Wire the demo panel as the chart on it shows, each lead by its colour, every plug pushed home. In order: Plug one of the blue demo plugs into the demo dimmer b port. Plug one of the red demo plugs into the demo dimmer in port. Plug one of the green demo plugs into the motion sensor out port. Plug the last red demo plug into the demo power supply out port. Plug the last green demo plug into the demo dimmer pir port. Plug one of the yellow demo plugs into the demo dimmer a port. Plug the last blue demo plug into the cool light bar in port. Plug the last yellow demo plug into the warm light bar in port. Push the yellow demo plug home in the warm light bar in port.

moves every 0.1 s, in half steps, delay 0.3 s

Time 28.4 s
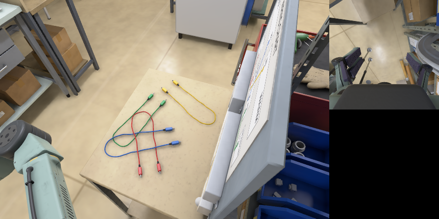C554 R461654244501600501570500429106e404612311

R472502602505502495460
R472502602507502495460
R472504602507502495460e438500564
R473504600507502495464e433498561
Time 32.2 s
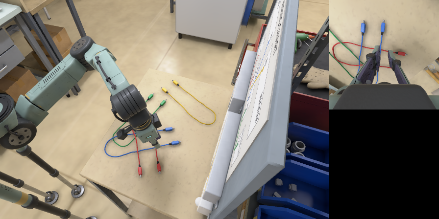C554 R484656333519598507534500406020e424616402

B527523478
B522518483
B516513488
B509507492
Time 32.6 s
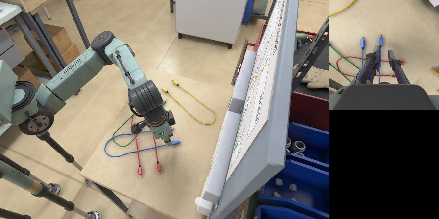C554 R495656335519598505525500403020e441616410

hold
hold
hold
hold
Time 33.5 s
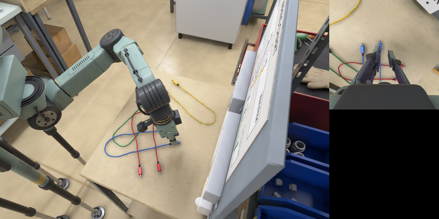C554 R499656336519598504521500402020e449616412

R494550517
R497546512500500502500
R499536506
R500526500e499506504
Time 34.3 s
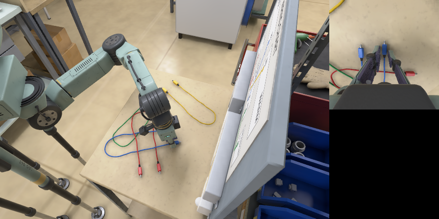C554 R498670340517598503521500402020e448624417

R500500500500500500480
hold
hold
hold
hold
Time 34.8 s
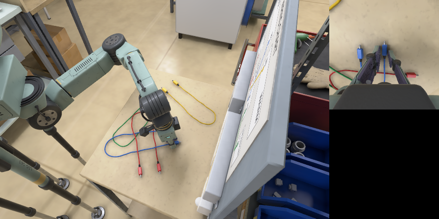C554 R498671340517598504521500402019e448624417

hold
hold
hold
hold
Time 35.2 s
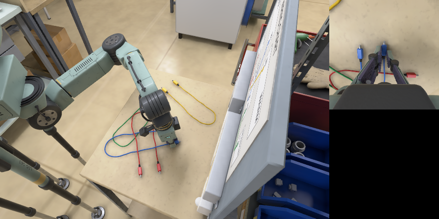C554 R498671340517598504521500402012e448624417

hold
hold
R500484498
R504464499500504500500
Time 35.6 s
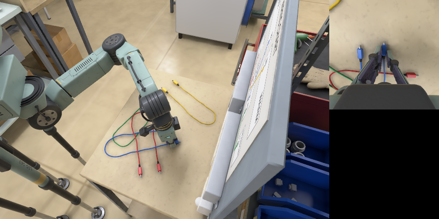C554 R498671340517598504521500402011e448624417

R523448499500518500500
R544446498500536498500
R569454495501554496500
R584468493501566494500e520504476
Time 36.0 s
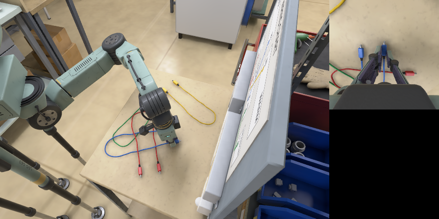C554 R498668339517598503520500402011e448623417

R588480491499562496500e523506470
R585486489499552496500
R567494487499532496500
R542502487
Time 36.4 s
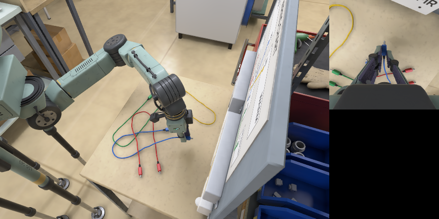C554 R511658339519598497486500401011e451622413

R520504492
hold
hold
hold
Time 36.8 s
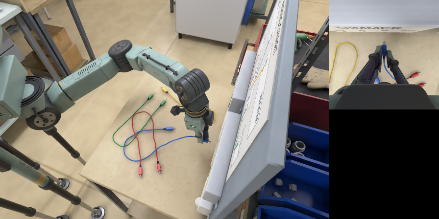C554 R525657336519598492462500408011e456624406

hold
hold
hold
R510500494
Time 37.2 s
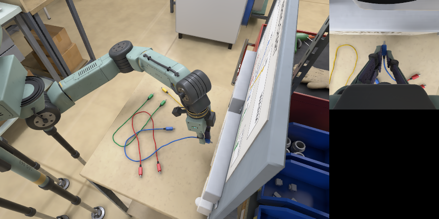C554 R525657336520598492462500408011e456624405

R517502489
R521502488
R518500492500498498500
R516500493498498498500
R516502493499500496500
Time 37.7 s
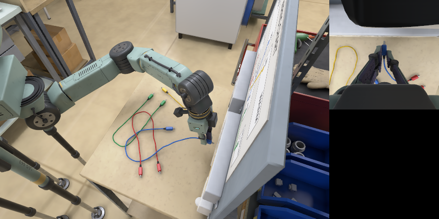C554 R527657335519598492462500408011e457624404

R518502492
R518502492499500496500
R516502493
hold
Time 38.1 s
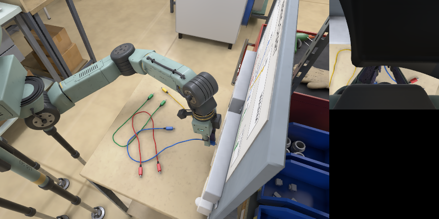C554 R530657334520598492462500407011e458624401

R504500499498500498500
R500500500500500500500
R498500502
hold
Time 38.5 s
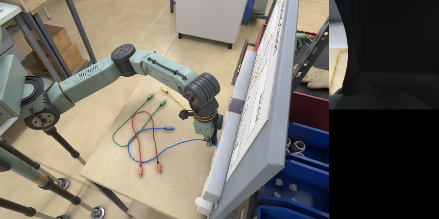C554 R531657333520598492462500407011e459624400

hold
R498500500500500502510
R498500500500500502509
hold
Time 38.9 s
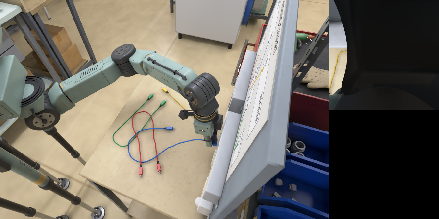C554 R531657333520598492462500407011e459624401

hold
hold
hold
R488484506e492486508
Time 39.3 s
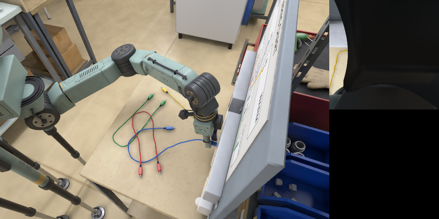C554 R530657333519598492462500407020e459624400

R473470508500504500500
R447468500500520500500
R425482487500538500500
R411502476500556500500e481514537
R407518466500564500500e487524530
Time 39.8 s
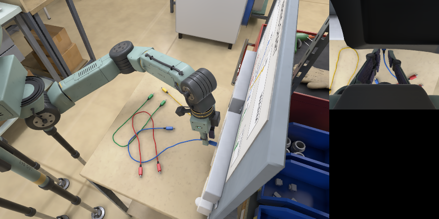C554 R527653334519598492460500408020e457622402

R406526462500568502500e493534523
R407526460500570502500e496534516
R406526462500570502500e500532508
R411524465500564502500e503532503
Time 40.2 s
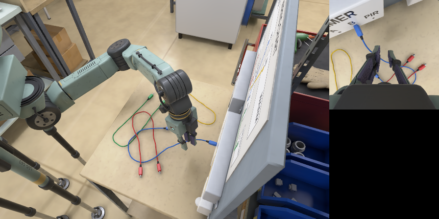C554 R509654329516598485428501430020e454624409

R431520472500550502500e504526501
R453514479500534502500
R476508488500518502500
R491502496
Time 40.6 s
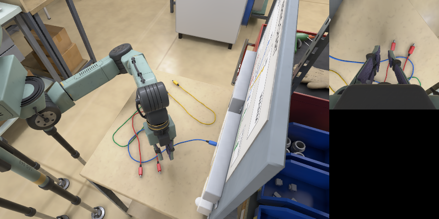C554 R490659321507598480405501470020e453631412

R498500500500502500500
R500500500
hold
hold
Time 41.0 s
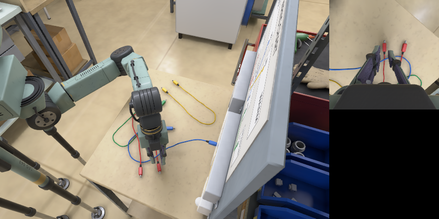C554 R486661319504598479402500481020e454633411

R500520500502498502500
R498540500503498503500
R498546500
R500538500
R500528500
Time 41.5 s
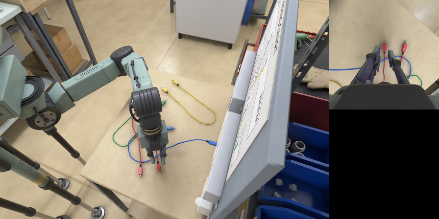C554 R486662320504598480402500481020e454634411

R500518500
R500508500
R500504500
hold
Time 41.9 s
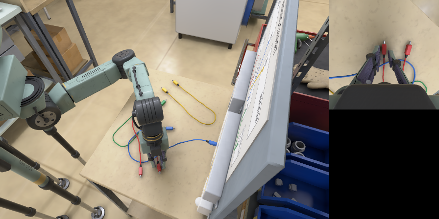C554 R486670319503598481402500481020e454638412

R500502500500500500480
hold
hold
hold
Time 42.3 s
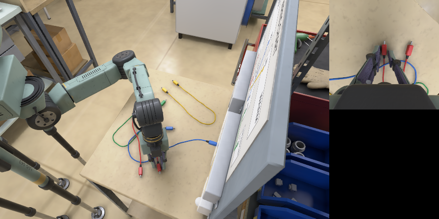C554 R486671319504598481402500480020e454639412

hold
hold
hold
hold
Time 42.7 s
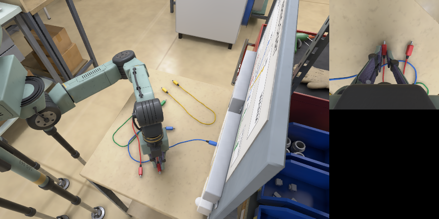C554 R486671319504598481402500480012e454639412

hold
hold
R500480502e501482496
R503458505500496500500e498466498
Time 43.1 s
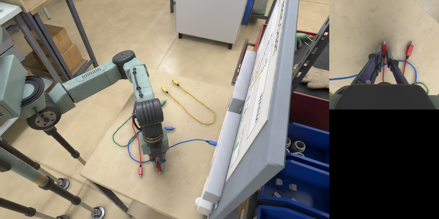C554 R486671319504598481402500480011e454639412

R517442524500484500500
R534446549500470500500
R550454569500458500500
R556468577500452500500
R566476581500448500500e473480529
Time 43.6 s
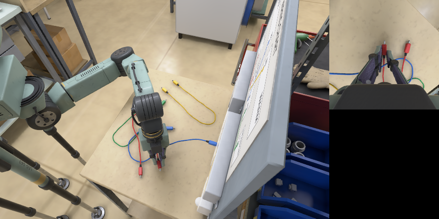C554 R487664321505598481403500476011e453634412

R568484577500448500500e479480520
R577490575500448500500e485482513
R579496567500452498500e493488505
R586500565502452498500e501490496
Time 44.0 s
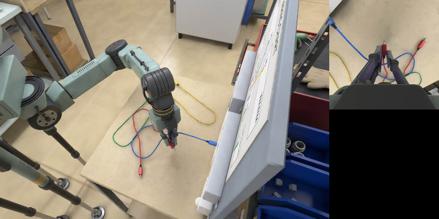C554 R498657336510598483416499446011e448630418

R585504558502454498500e507488489
R587508551502456498500e518490477
R587508540500462498500e521492472
R572510517500476498500
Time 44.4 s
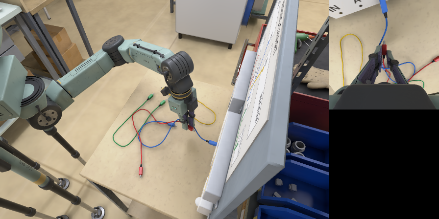C554 R514655351515598487440499420011e447627419

R548506497
R525504489
hold
hold
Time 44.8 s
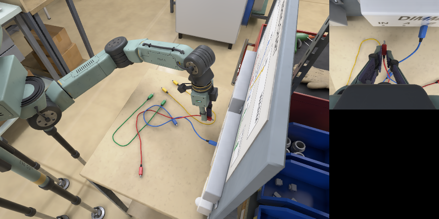C554 R531657359517598491462498407011e451626414

hold
hold
hold
hold
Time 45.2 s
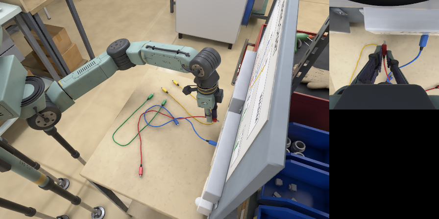C554 R534657358518598492463499407011e453626411

R510500494
R519498490500500498500
R521498488
R519500490501500496500
R516500493499500496500
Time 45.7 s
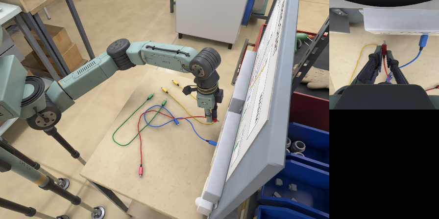C554 R535657358518598492463499407011e453626411

R516502491
R518502492499500496500
R518502492
R516502493497500495500
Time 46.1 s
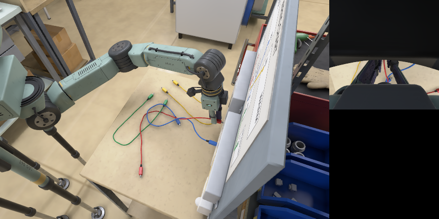C554 R538657356520598492463500407011e455625408

hold
R505500497498500498500
R498500500500500500500
hold
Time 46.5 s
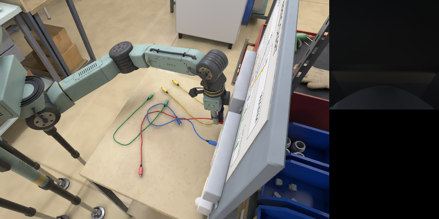C554 R540657355520598492463500407011e456626406

R498500500500500500500
hold
hold
hold
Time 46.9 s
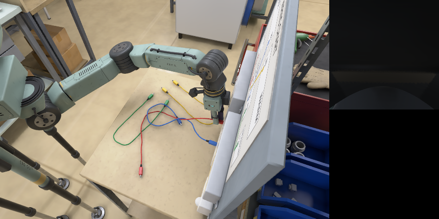C554 R540657355520598492463500407011e456626407

hold
R498500500500500502510
R498500500500500502509
hold
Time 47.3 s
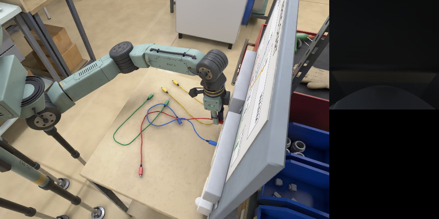C554 R540657355520598492463500407011e456626407

hold
hold
hold
R487482505
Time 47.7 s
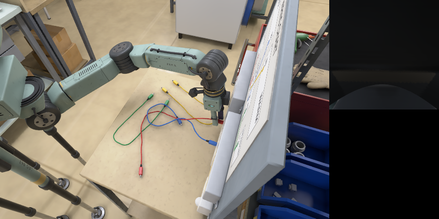C554 R540657355519598492463500407020e456626406

R470466514502496498500e481478522
R443464532500482498500e460476548
R421480548500464500500
R409500557498450500500
R405510558498444500500
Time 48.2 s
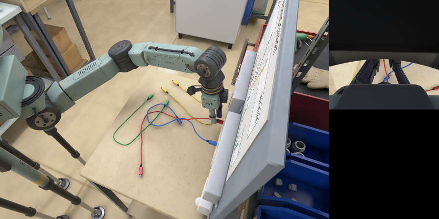C554 R537654356519598493464500407020e454624408

R404516560500440500500e427500569
R406518561500440500500e425494561
R404518562500440500500e413476556
R404518562500440502500e404462550
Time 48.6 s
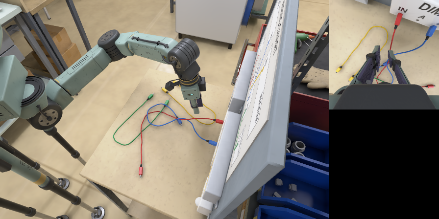C554 R522652365522597498489500401020e441623423

R404518562500440502500e406466542
R402520562500440502500
R404518560500440500500
R411516558500444500500
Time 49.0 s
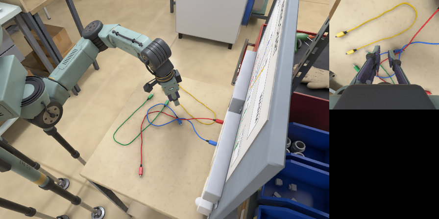C554 R500656379522597508536500407020e424618435

R426514547500454500500
R447510533500466502500e448492511
R474506517500482502500
hold
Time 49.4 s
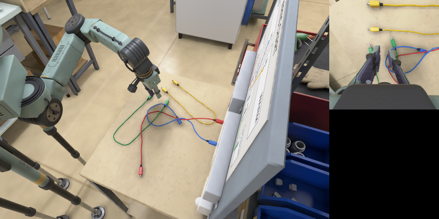C554 R481659391518597517570499429020e405617442

hold
hold
hold
R498518500497502505500
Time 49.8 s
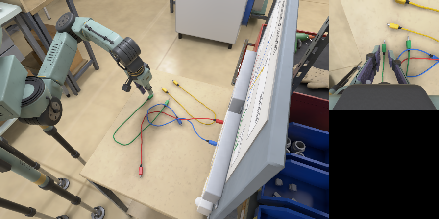C554 R473661396515597519580499441020e398616444

R498538500494502507500
R498546500495502505500
R498540500
R498526500
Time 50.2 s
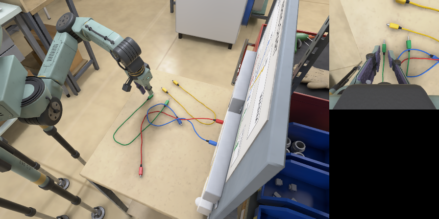C554 R473662396514597518580500440020e399616444

R500518500
hold
R500504500
R500500500500500502480
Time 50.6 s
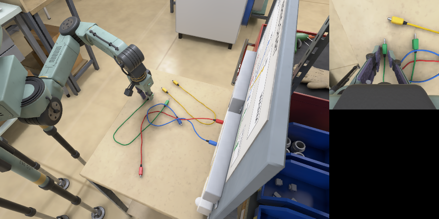C554 R473670396512598516580500439020e399621445

hold
hold
hold
hold
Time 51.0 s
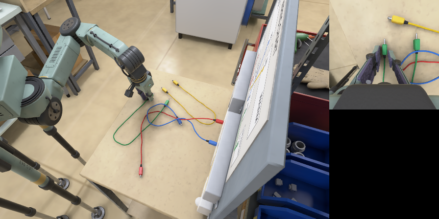C554 R473671396511598516580501439019e399622446

hold
hold
hold
hold
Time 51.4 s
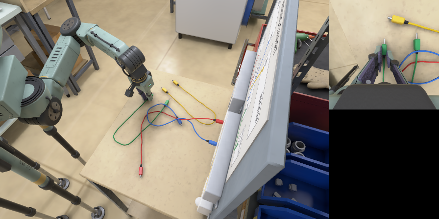C554 R473671396511598516580501439011e399622446

hold
R500476500
R495450495500508500500
R476438472500534500500e488478497
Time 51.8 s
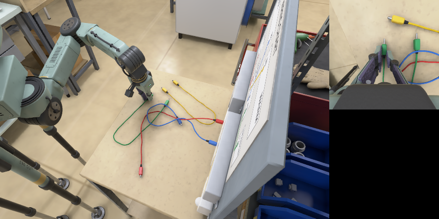C554 R473671396511598516580501439011e399622446

R458446443500562500500e487490501
R462458415500578500500e499476494
R480472397498578502500e528470484
R506484386498568502500e567474474
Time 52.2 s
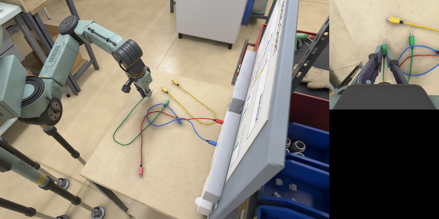C554 R471663394512598515574501432011e398619445

R523492382498556500500e594484466
R538496386500544500500e611490456
R546498389498536500500e615502446
R551498393498530500500
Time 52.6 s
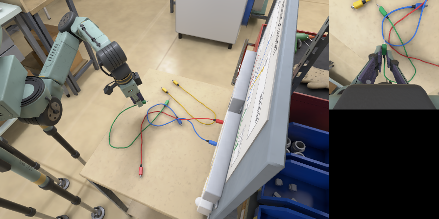C554 R467656374518598506530501405011e404614442

R554502391498526500500
R555502396500524498500
R555502396498524498500e581492422
R557500394498526498500e576494417
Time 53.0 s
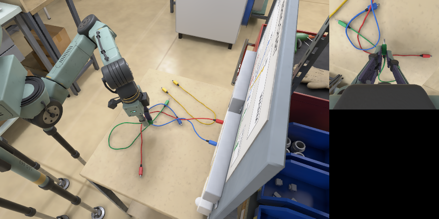C554 R476656351519598501503500400011e427613431

R557500394498526498500e569494413
R557502394498524498500
R557502396498524498500
R558502398498522500500
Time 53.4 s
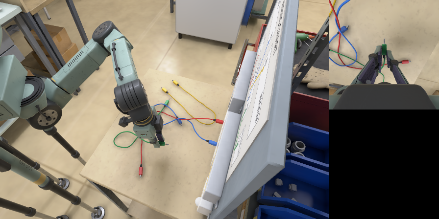C554 R487656330519598498485500401011e445611415

R561504405498520500500e545508410
R556506433498514498500e528502432
R548506462e516504456
R530504484e509506479
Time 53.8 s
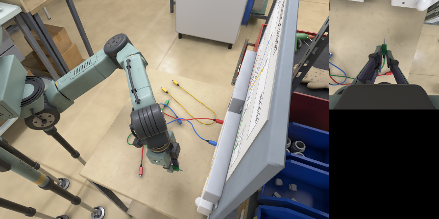C554 R498656308517598494468500405011e458612395

hold
hold
hold
hold
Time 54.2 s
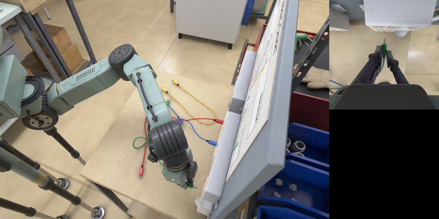C554 R508657298517598493462500407011e462613384

hold
hold
R509500496
R520500492500500498500
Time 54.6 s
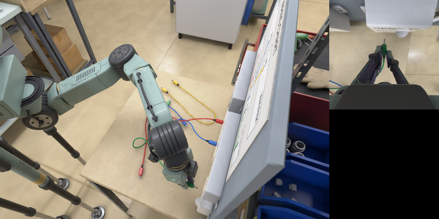C554 R508657298518598492463500407011e462613385

R523500491
R520500492
R516500493498500498500
R516500493
R516502493499500496500
